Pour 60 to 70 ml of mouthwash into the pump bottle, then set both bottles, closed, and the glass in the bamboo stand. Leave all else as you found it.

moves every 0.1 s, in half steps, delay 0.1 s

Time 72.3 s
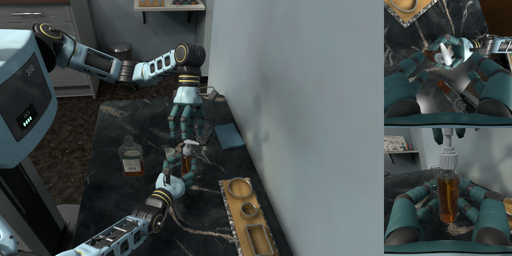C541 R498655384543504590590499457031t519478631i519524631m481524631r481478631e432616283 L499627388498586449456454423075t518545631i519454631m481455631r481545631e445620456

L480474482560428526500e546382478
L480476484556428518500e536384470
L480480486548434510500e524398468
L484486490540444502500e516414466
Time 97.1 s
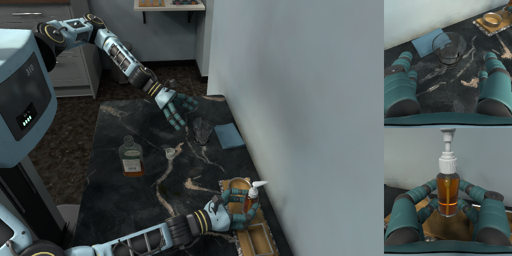C541 R543661352591504540540499409029t519478631i519523630m481523630r481477631e429632297 L498653443579553469463501407112t519566631i519434631m481434631r481566632e402598509

hold
hold
hold
hold
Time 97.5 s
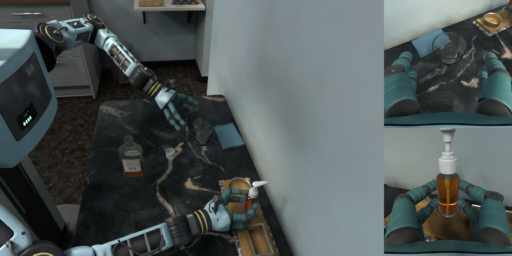C541 R543661352591504540541499409029t518478631i519523630m481523630r481477631e429632297 L498653443579553469463501407112t519566631i519434631m481434631r481566632e402598509

hold
hold
hold
hold
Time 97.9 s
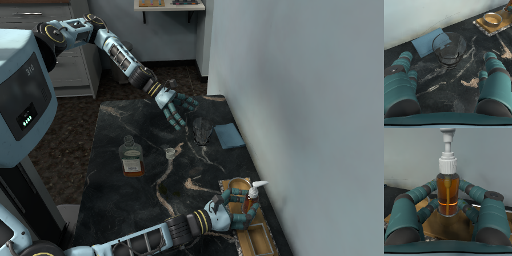C541 R543661352591504540541499409029t518478631i519523630m481523630r481477631e429632297 L498653443579553469463501407112t519566631i519434631m481434631r481566632e402598509

hold
hold
hold
hold
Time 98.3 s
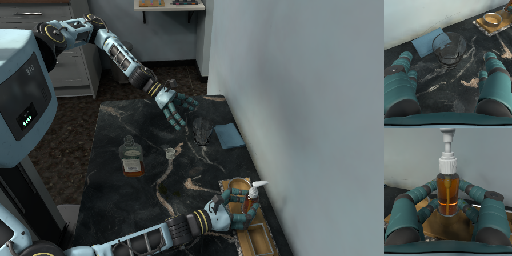C541 R543661352591504540541499409029t518478631i519523630m481523630r481477631e429632297 L498653443579553469463501407112t519566631i519434631m481434631r481566632e402598509

hold
hold
hold
hold
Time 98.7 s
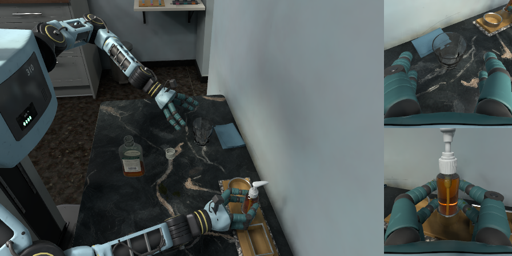C541 R543661352591504540541499409029t518478631i519523630m481523630r481477631e429632297 L498653443579553469463501407112t519566631i519434631m481434631r481566632e402598509

hold
hold
R496500498t500518494i500474490m500474490r500528488 L506504494t500495500i500505500m500505500r500495500
Rt500502499i500497499m500497499r500503499 L516512490
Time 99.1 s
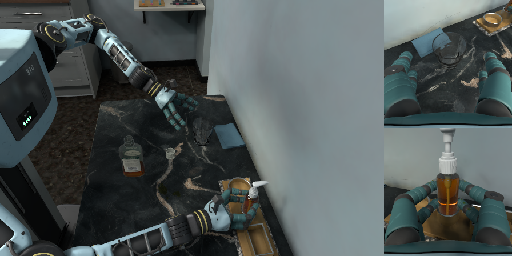C541 R543661352591504540541499409029t518478631i519523630m481523630r481477631e429632297 L498653443579553469463501407112t519566631i519434631m481434631r481566632e402598509

R494498498t500498500i500502500m500502500r500498500 L530520484
R492498496t500496500i500504500m500504500r500496500 L542526480t500498500i500504501m500503501r500497501
R484498492t500491500i500509500m500509500r500491500 L546530476498498500500t500487503i500522504m500521504r500479504
R474496488t500485500i500515500m500515500r500485500 L546530476t500494501i500511502m500510502r500490502
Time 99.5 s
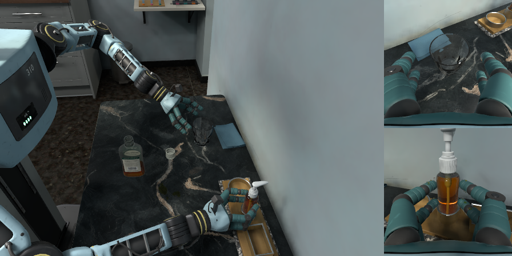C541 R543661352591505540540499409036t518474631i519527631m481526631r481474631e428632297 L504657440579553469463501407105t519561632i519440632m481440632r481560632e406603506

R454492482t500489500i500511500m500511500r500488500 L538524480t500482502i500528502m500528502r500473502
R436490482498494502500r500493500 L530518484t500500499i500500499m500500499r500501499
R422490510492474512500t501499500i500502500 L522514488t500508498i500486497m500487497r500513497
R418490546482452522500e490456434 L516512490t500512497i500481495r500520495
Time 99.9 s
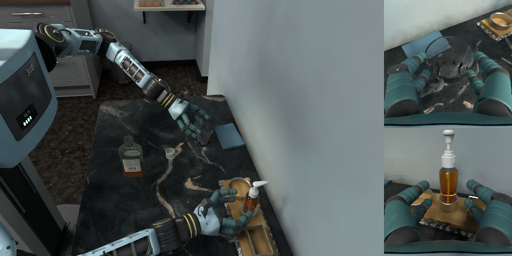C541 R534660349590506542542499409060t518462631i519538631m481538631r481462631e422634292 L511661437579553469464500407080t519551633i519455634m481458635r481543635e412609502

R418496578470438532500e510450452 L512506494m500486497r500514497
R418496594460432540500e528452474 Lt500503499i500494498r500506498
R414492606454432542500e548454496 L500500500i500499500
R412492610446434542500 Li500501501
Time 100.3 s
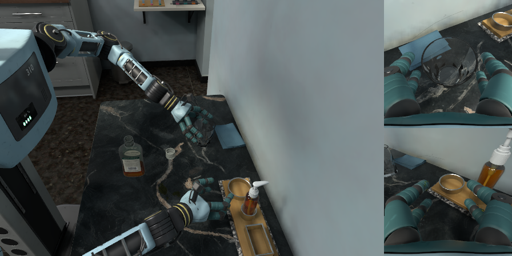C541 R520661363567532567572496431060t519462631i519538631m481538631r481462631e421628283 L513663436579553469464500407106t519561631i519438630m481441632r481560631e414611500

R414496610438442542500
R416498610430448542500
R418498612424456538500 Li500501500
R418496612420464536500
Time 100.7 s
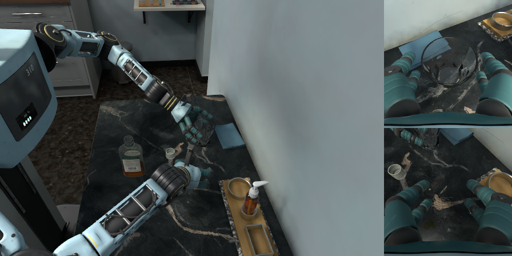C541 R504661383530570565592496461060t519462631i519538631m481538631r481462631e433621289 L513663436579553469464500407105t519561631i519439631m481440631r481560631e414611500

R420496610418472530500
R424496602420480524500e570434680
R432496588428488518500
R444496572440494514500
